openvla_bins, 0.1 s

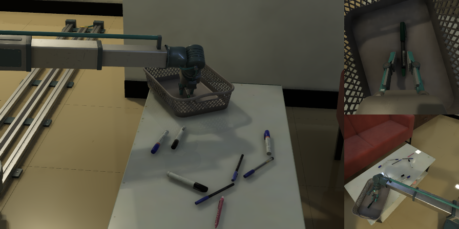R 54 -93 2185, -10 45 88, 99 -7 15, 26. Base. Camera 971, 1 -88 -47

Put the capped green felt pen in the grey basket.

128 128 128 128 128 128 69 128 128 128
